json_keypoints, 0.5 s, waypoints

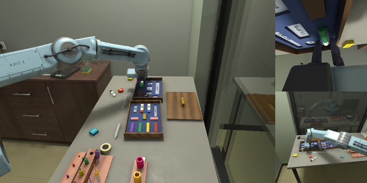R 841 20 33, 31 27 -91, -66 75 0, 19. Camera 241 -637 486, 56 66 -50, 74 -67 -6
{"arm": {"points": [803.6, -12.3, 142.3, 853.4, 5.4, 32.9, 827.9, 34.6, 32.8]}}

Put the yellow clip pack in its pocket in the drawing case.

{"arm": {"points": [807.8, 60.7, 170.9, 870.1, 70.4, 65.4, 840.7, 114.2, 65.3]}}
